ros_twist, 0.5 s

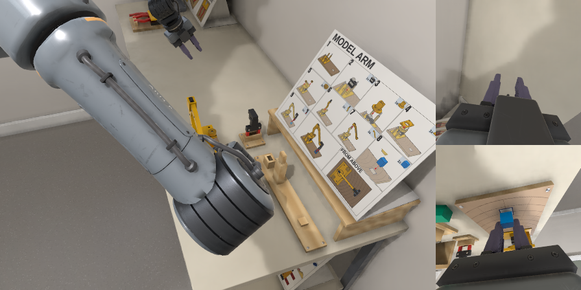R 302 -97 52, -1 57 -82, -100 -1 0, 24. L 389 401 160, 48 3 -88, -85 -21 -47, 34. Base. Camera 140 -680 793, 21 67 -71, 95 -30 1

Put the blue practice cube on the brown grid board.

right_twist: {linear: {x: -0.001, y: 0.000, z: -0.014}, angular: {x: 0.00, y: 0.00, z: 0.00}}
right_gripper: {position: 0.000}
left_twist: {linear: {x: 0.000, y: 0.000, z: 0.000}, angular: {x: 0.00, y: 0.00, z: 0.00}}
left_gripper: {position: 0.034}
cmd_vel: {linear: {x: 0.000, y: 0.000}, angular: {z: 0.000}}
